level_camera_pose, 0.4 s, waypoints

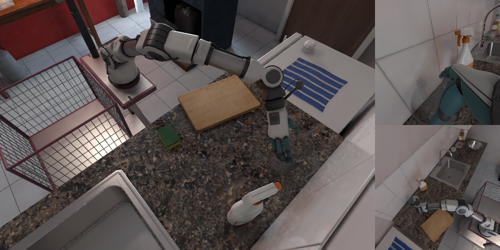R 335 648 342, 61 74 -28, -42 0 -91, 96, tips 15 -16 121, 21 112 120, 4 111 123, -12 107 122. Camera 801, -3 83 55, 100 4 0
R584662336561574472458500409096t500500500i500500500m500500500r500500500

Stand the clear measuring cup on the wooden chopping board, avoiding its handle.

R583654336561574472458500409096t497520503i499483505m500486502r501494502
